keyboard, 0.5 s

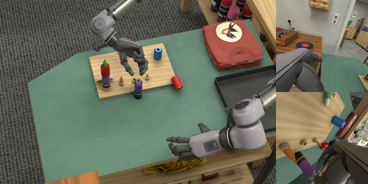R 31 1415 1023, 33 23 -91, 83 39 40, 31, tips 15 24 124, 22 69 125, 5 70 126, -11 41 64, -27 38 58. L 184 1278 686, -38 71 60, 84 0 54, 96, tips 15 12 123, 26 -105 124, 5 -106 125, -16 -106 122, -40 -102 103. Base. Camera 2321, 2 83 55, 100 -3 0

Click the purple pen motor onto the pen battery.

R> a4 r6 w19 k15 q23 j25 x1
